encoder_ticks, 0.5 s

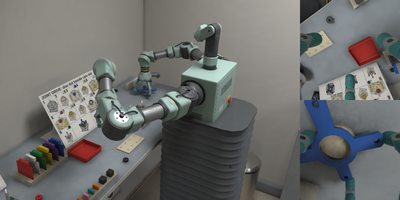R joints 87 42 -103 73 -115 90 94, 581 -329 35, 0 0 -100, -1 100 0, 106, tips 0 -64 147, 51 29 147, -52 31 147. L joints 106 79 -78 124 -128 144 83, 328 392 268, 0 0 -100, 1 100 0, 92, tips 0 54 147, 47 -27 147, -46 -27 146. Torso joints 340. Base. Camera -448 1335 1004, 45 -76 -47, -86 -52 1
3039,2529,881,2879,744,3069,3114,106,0,-64,147,51,29,147,-52,31,147,3257,2942,1161,3464,597,3683,2989,92,0,54,147,47,-27,147,-46,-27,146,340,0,0,2048

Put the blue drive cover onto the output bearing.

3183,2542,874,3006,750,3201,3089,91,0,-55,147,40,23,147,-41,23,147,3257,2942,1161,3464,597,3682,2989,92,0,54,147,47,-27,147,-47,-27,146,340,0,0,2048
